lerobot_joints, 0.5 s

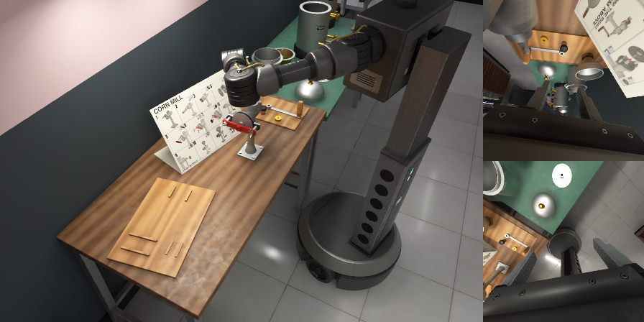R joints 138 45 -120 131 -73 28 -163, 400 -299 442, 0 0 -100, -42 -91 0, 110. L joints 75 68 -88 113 -41 11 55, 495 279 274, 24 -66 -71, 97 23 12, 52. Torso joints 855. Base. Camera -461 1299 1155, 51 -51 -69, -71 -70 -1
{"right_j1.pos": 137.9, "right_j2.pos": 44.5, "right_j3.pos": -119.7, "right_j4.pos": 131.5, "right_j5.pos": -72.7, "right_j6.pos": 28.4, "right_j7.pos": -162.7, "right_grip.pos": 100, "left_j1.pos": 75.4, "left_j2.pos": 68.4, "left_j3.pos": -87.9, "left_j4.pos": 113.3, "left_j5.pos": -41.1, "left_j6.pos": 10.6, "left_j7.pos": 55.4, "left_grip.pos": 47, "t1.pos": 854.7, "forward.pos": 0.0, "left.pos": 0.0, "turn_left.pos": 0.0}

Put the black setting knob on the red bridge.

{"right_j1.pos": 138.1, "right_j2.pos": 44.6, "right_j3.pos": -119.6, "right_j4.pos": 131.4, "right_j5.pos": -72.8, "right_j6.pos": 28.6, "right_j7.pos": -162.7, "right_grip.pos": 100, "left_j1.pos": 86.0, "left_j2.pos": 40.1, "left_j3.pos": -93.1, "left_j4.pos": 117.5, "left_j5.pos": -63.6, "left_j6.pos": -8.6, "left_j7.pos": 85.7, "left_grip.pos": 47, "t1.pos": 853.6, "forward.pos": 0.0, "left.pos": 0.0, "turn_left.pos": 0.0}
